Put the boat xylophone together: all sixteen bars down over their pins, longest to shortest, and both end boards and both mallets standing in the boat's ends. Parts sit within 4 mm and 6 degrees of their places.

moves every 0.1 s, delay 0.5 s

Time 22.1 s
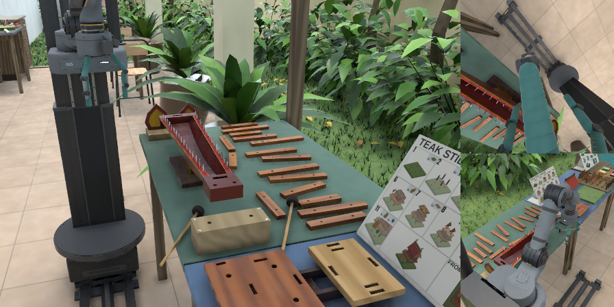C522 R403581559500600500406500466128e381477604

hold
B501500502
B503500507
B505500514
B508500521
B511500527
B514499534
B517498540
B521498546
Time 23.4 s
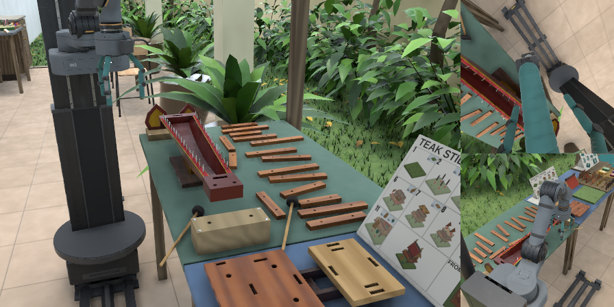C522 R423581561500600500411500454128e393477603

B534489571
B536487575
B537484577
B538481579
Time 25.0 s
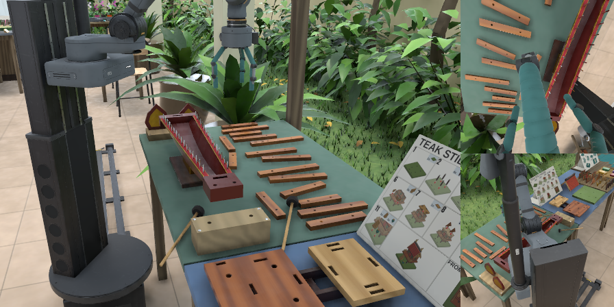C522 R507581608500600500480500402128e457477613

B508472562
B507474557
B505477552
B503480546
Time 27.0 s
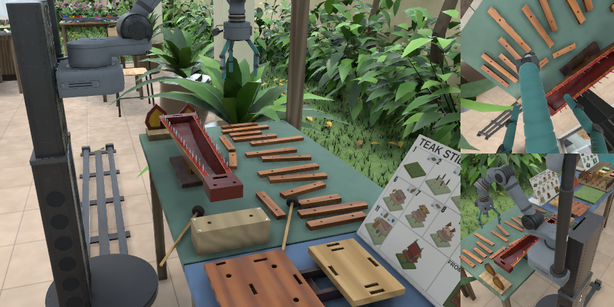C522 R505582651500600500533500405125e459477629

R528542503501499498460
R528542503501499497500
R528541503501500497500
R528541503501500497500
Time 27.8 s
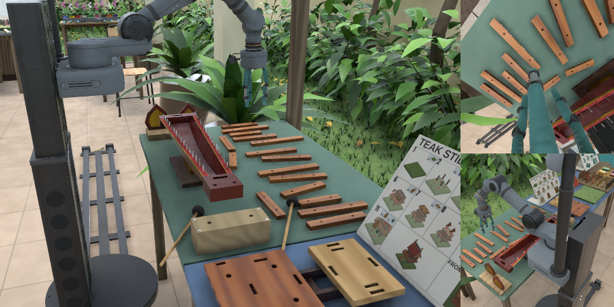C522 R524612653503600501533500406060e479501634

R516523502501499497500
R511514501
R506505501
R502501501
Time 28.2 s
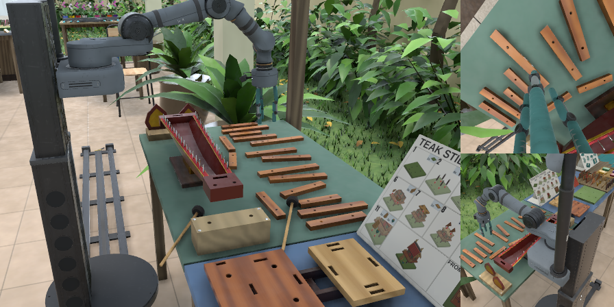C522 R536629655505600502533500406056e487521634

hold
hold
R501506500
R501514500
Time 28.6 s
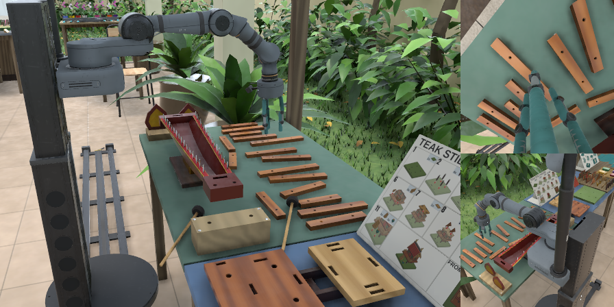C522 R541636655507600503534500406056e489531634

R501522501
R501526501
R500523501500500499500
R500516500
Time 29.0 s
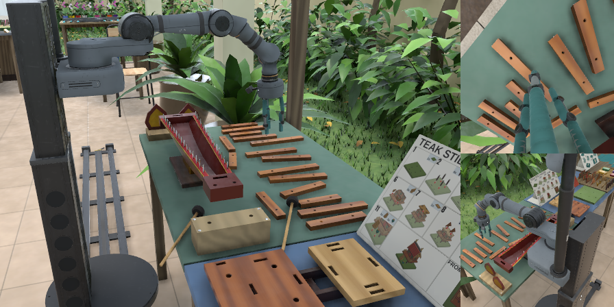C522 R541637655508600503534500406056e489532634

R500507500
R501502500
hold
R500500500500500500474
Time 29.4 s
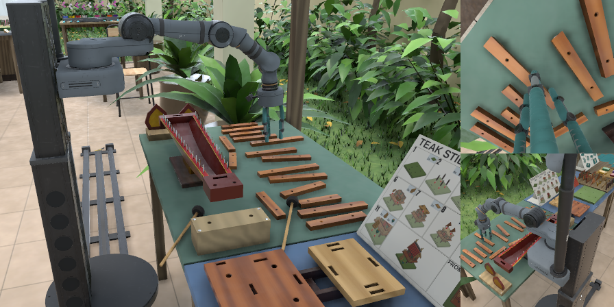C522 R541647656508600503534500406056e488543634

hold
hold
hold
hold
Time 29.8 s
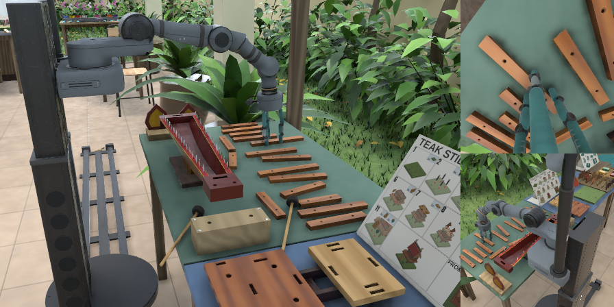C522 R541649656509600503534500406056e488545634

hold
hold
hold
hold
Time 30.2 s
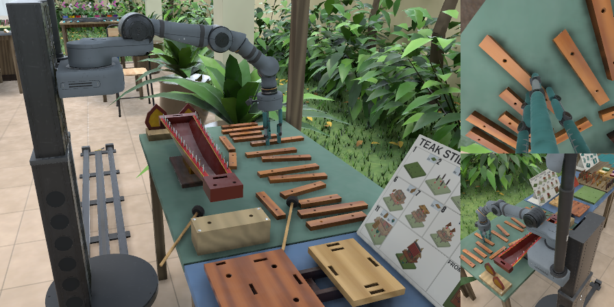C522 R541648656509600503534500406042e488545634

hold
R500494500
R500485500
R498471500
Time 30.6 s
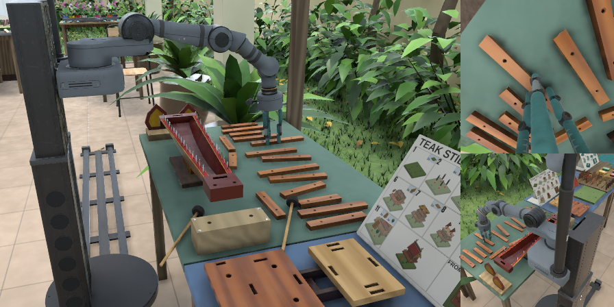C522 R541648656509600503534500406041e488545634

R492461499
R479458499
R465461498
R455468496e478444508
R450474496e476452507
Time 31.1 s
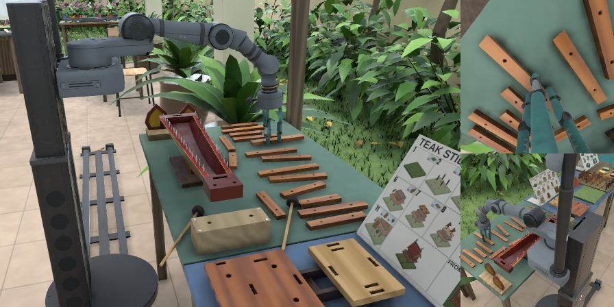C522 R541642656509600503534500406041e488536634

R449477496499501502500e475458505
R449477495
R449477495
R449478496
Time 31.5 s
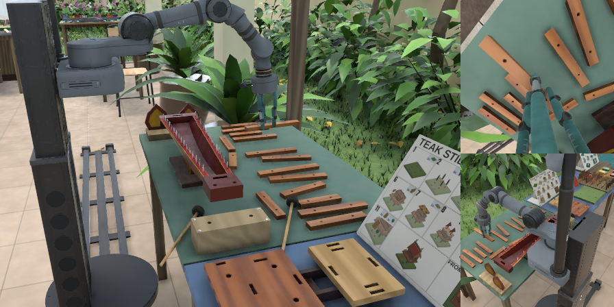C522 R531627655510599504534500406041e482510636

R449479496
R448480496
R447483496
R446487496
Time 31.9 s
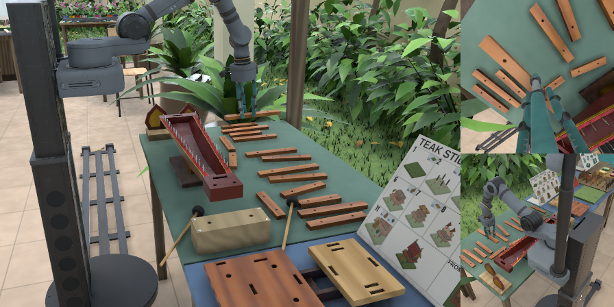C522 R509617652510599503533500406041e470492637

R446492496
R447496496
R457499497e469495507
R467501497e471500506
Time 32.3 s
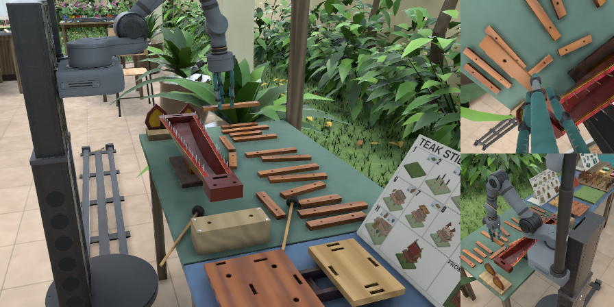C522 R487607650509599503533500406041e456479637

R472502497499501501500e474501504
R473502497e473503503
R468504497
R462507496
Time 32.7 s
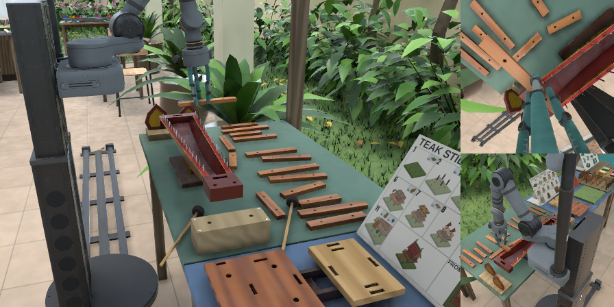C522 R463604647509600503533500406041e442474639

R471510496
R484512496
R499508499
Re484506497
